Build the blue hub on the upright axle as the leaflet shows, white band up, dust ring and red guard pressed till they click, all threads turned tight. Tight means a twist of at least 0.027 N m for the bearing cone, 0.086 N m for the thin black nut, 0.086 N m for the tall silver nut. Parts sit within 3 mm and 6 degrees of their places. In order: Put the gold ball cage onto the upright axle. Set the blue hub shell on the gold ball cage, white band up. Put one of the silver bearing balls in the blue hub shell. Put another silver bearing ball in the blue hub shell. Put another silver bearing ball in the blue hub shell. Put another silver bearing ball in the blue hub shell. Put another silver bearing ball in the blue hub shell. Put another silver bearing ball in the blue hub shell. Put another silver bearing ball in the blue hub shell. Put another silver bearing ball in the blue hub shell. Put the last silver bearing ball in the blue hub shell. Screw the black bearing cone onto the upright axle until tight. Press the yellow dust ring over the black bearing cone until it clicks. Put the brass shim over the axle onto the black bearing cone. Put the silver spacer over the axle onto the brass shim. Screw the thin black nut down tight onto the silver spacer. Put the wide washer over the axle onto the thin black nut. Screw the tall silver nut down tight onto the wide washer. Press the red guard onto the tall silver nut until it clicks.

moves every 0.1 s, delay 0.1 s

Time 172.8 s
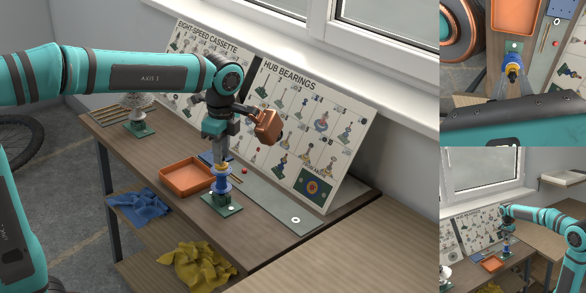C533 R498689519500600500543500590024

R499499499501423500500
R499499499501423500500
R499499500501423500500
R499499500500423500500
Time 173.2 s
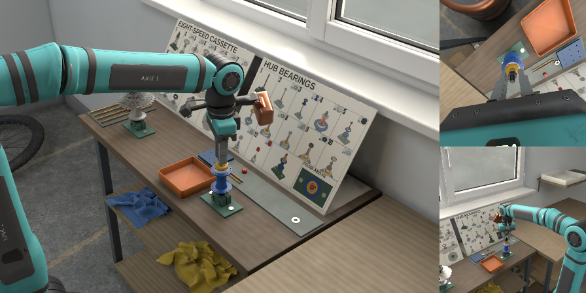C533 R498689519500600500465500594024

R499499500500423500500
R499499499500422500500
R500499499500422500500
R500499499500422500500
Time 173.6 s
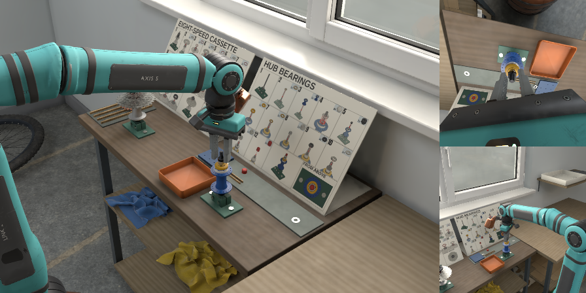C533 R498689519500600500408500540024

R500499500500423500500
R499499500500423500500
R499498500500423500500
R499498499500423500500
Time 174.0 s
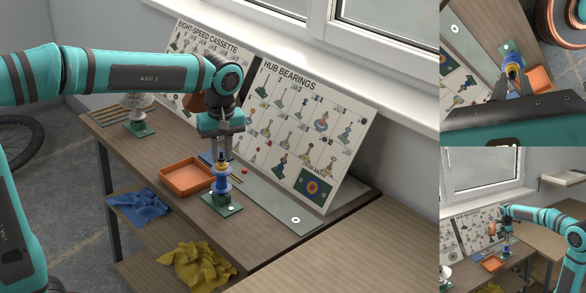C533 R498689519501600500408501461024

R499499499500426500500
R499499499499445500500
R499499500499467500500
hold
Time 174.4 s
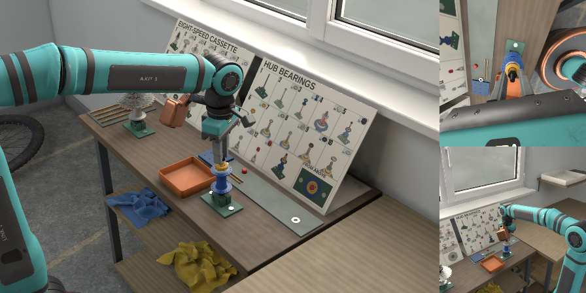C533 R498689519501600501460501408024

hold
hold
hold
R500499499500500500476
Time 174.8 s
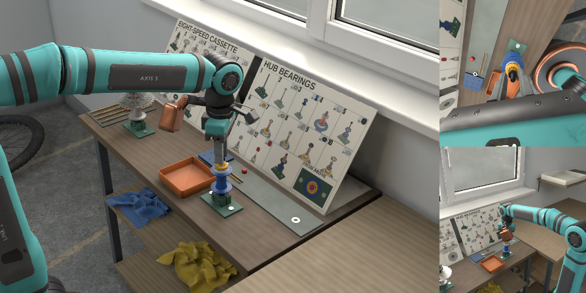C533 R498689519501600500472500404024

hold
hold
hold
R500499500500504500500
R500499500500522500500
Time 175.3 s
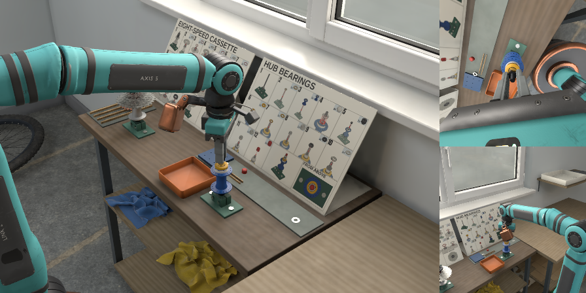C533 R498689519500600500472500404016

R500499500501544500500
R500499500501563500500
R500499500501573500500
R499499500501576500500
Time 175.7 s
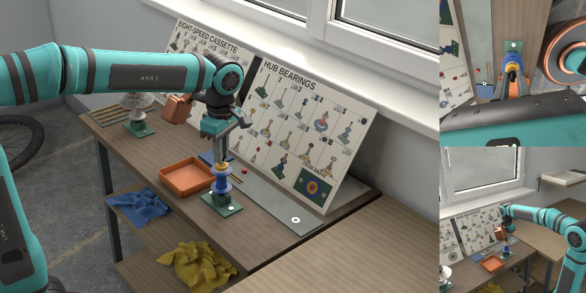C533 R498689519500600500435500424016

R499499500501577500500
R499499499500577500500
R499499499500577500500
R499499499500578500500
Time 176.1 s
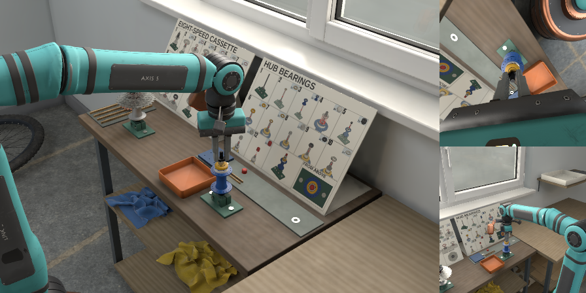C533 R498689519500600500400500493016

R499499499500578500500
R499499499500578500500
R498499499500577500500
R498499500500577500500
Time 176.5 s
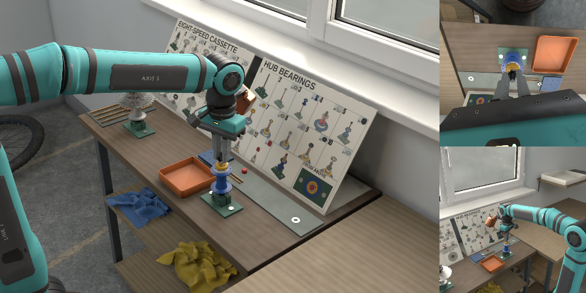C533 R498689519500600500426500568016

R498499500500577500500
R498499500500577500500
R498499500500577500500
R498499500500578500500
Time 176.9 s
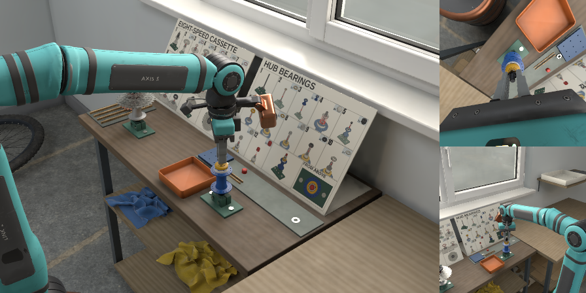C533 R498689519500600500497500600016

R498499500500578500500
R498499500500578500500
R498499500500577500500
R498499501500577500500
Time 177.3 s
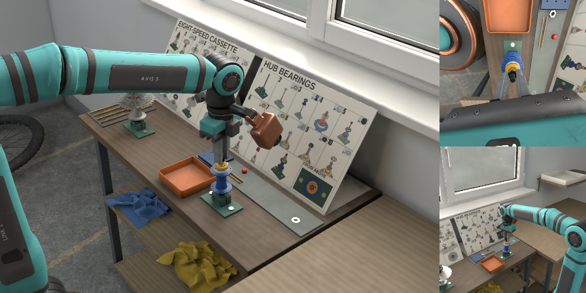C533 R498689519500600500571500571016

R498499501500577500500
R498499501500577500500
R499499501501577500500
R499499501501577500500
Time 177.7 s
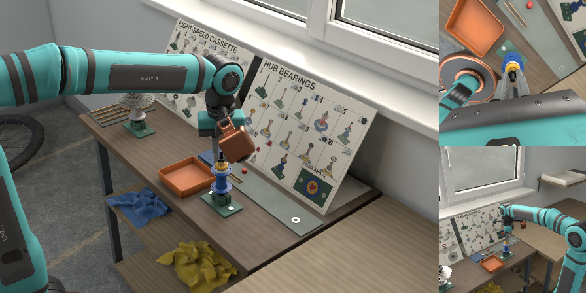C533 R498689519501600500600499499016

R499499501501574500500
R499499501501555500500
R499499501501533500500
hold
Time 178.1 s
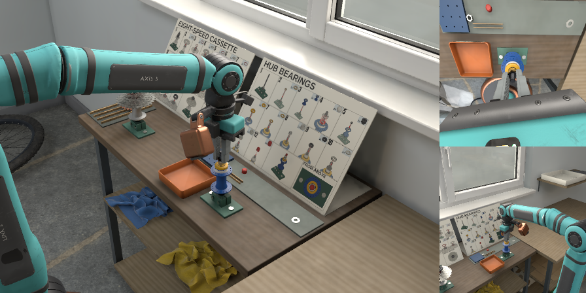C533 R498689519500600499575499433016

hold
hold
hold
R499499501501500500510
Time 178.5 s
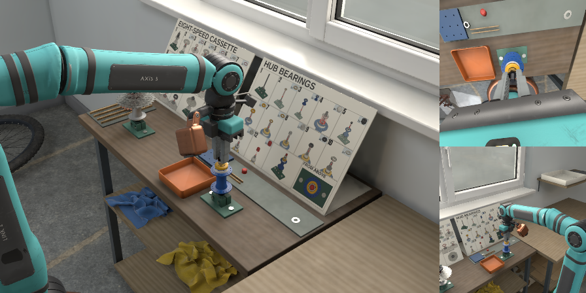C533 R498689519500600500569499428016

R499499501501500500508
hold
hold
R499499499500496500500
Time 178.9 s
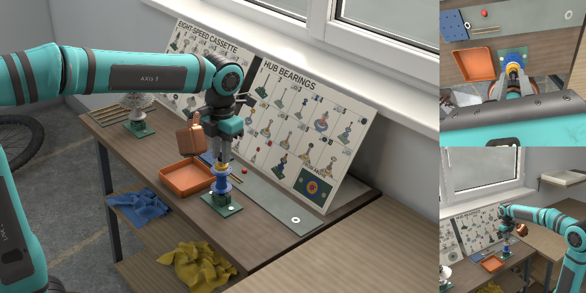C533 R498689519500600500569500428024

R500499499500477500500
R500499499500456500500
R500499500500437500500
R499499500500428500500
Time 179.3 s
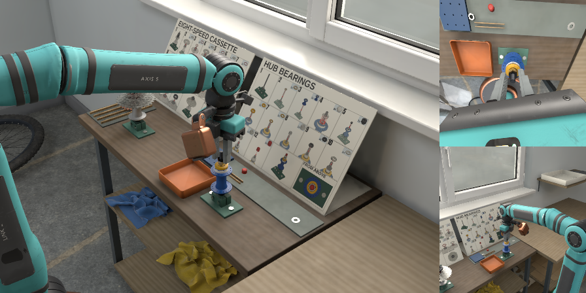C533 R498689519500600500584500447024

R499499500500424499500
R499499500500423499500
R499499499500422499500
R499499499500422499500
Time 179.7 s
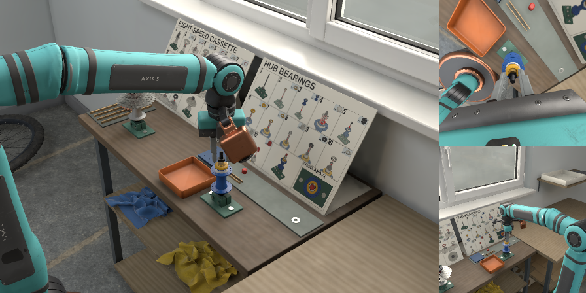C533 R498689519500600500598500521024

R499499499500422499500
R499499500500423500500
R499499500500423500500
R499499500500423500500
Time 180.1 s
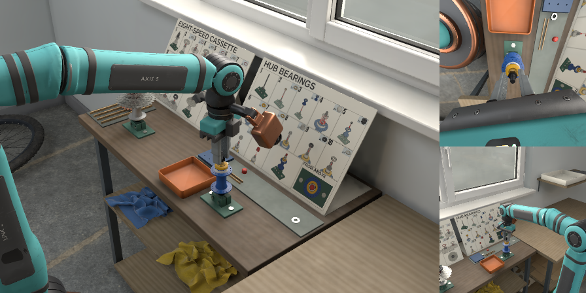C533 R498689519500600500552500585024

R499499499500423500500
R499498499501423500500
R499499499501423500500
R499499500501422500500
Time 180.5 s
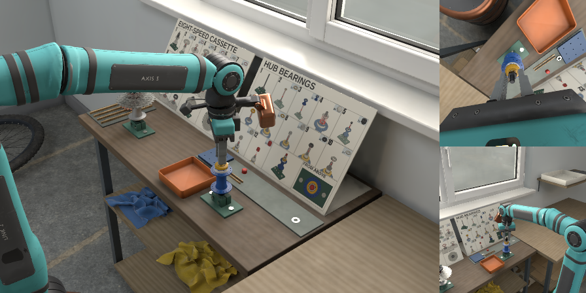C533 R498689519500600500475500597024

R499499500500422500500
R499499500500422500500
R500499499500423500500
R500499499500423500500
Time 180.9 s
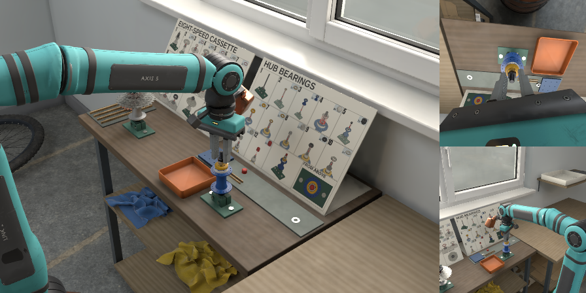C533 R498689519500600500412500548024

R500499499500423500500
R499499499500423500500
R499499500500423500500
R499499500500423501500
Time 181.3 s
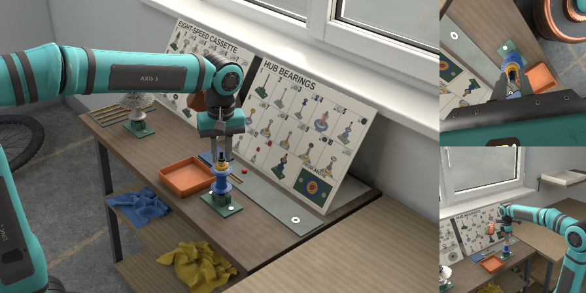C533 R498689519501600500404500471024

R499499500500422501500
R500499500500426500500
R499499499500445500500
R499499499500467500500
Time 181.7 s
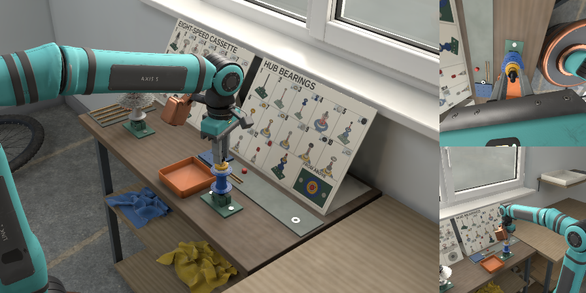C533 R498689519500600500454500411024

hold
hold
hold
hold
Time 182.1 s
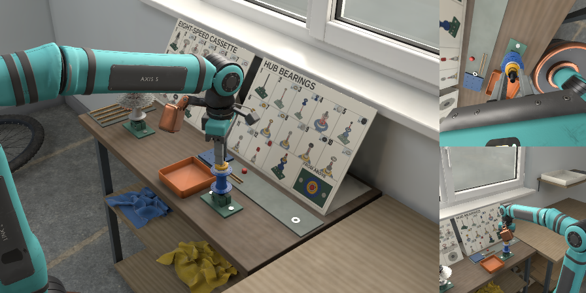C533 R498689519500600500472500404024

R499498500500500500476
hold
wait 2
R500499500500504500500
R500499500500523500500
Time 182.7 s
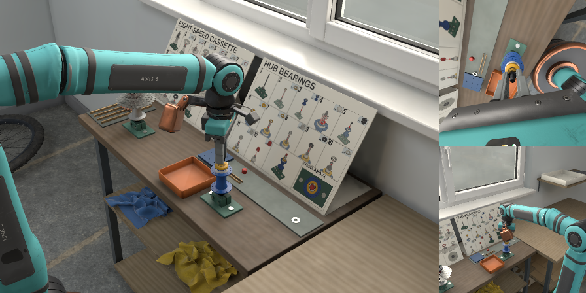C533 R498689519500600500472500404016

R500499500500544500500
R500499500500563500500
R500499500500572500500
R499499500500576500500
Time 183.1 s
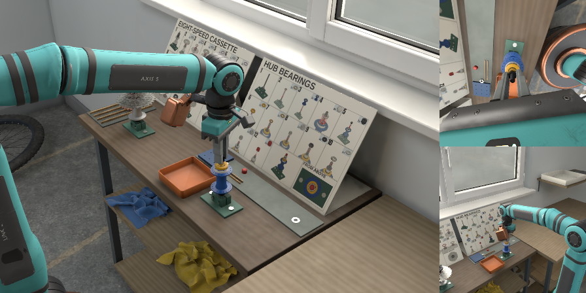C533 R498689519500600500443500418016

R499499500500577500500
R499499500500578500500
R499499499500578499500
R499499499500578499500
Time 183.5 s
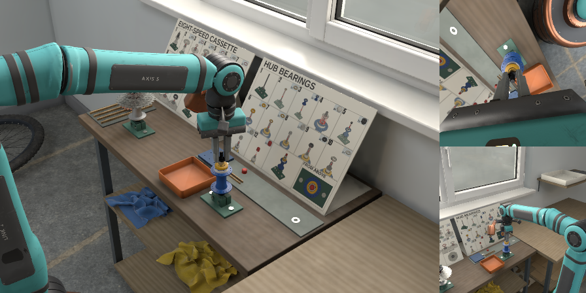C533 R498689519500600500401500483016

R499499499500577499500
R499499499500577500500
R499499499500577500500
R498499500500577500500
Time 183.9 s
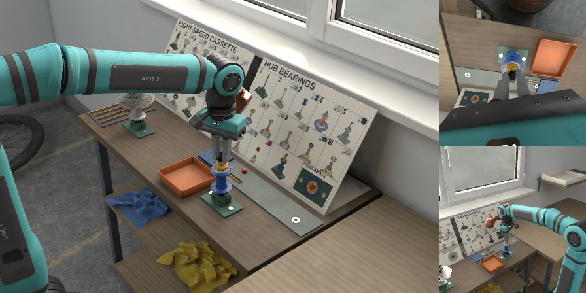C533 R498689519500600500420500560016

R498499500500577500500
R498499500500578500500
R498499500500578500500
R498499500500578500500
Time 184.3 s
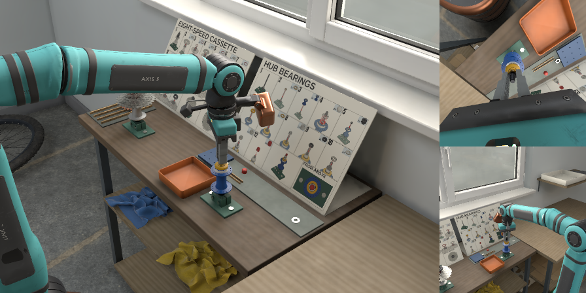C533 R498689519500600500487500599016

R498499500500577500500
R498499500500577500500
R498499500500577500500
R498499501500577500500
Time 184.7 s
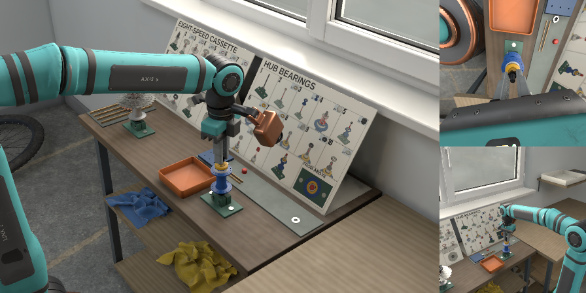C533 R498689519500600500563500578016

R498499501500577501500
R498499501500577501500
R499499501501578501500
R499499501501578500500
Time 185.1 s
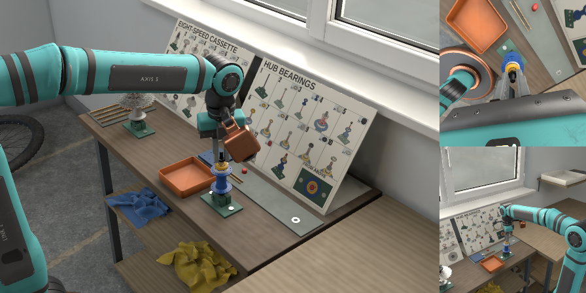C533 R498689519501600500600500509016

R499499501501574500500
R499499501501555500500
hold
R499499501501514500500
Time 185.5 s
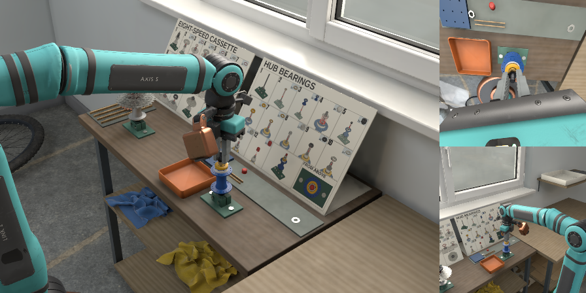C533 R498689519500600499578499437016

hold
hold
hold
R499499501501500500510
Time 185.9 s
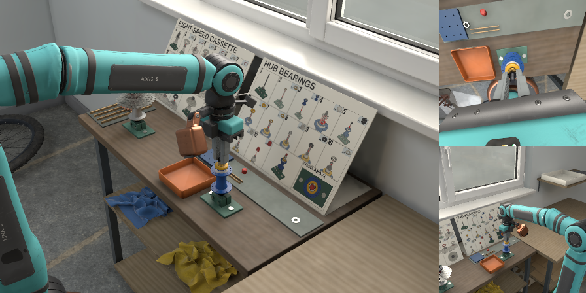C533 R498689519500600500569500428016

R499499501501500500508
hold
hold
R499499499500496500500
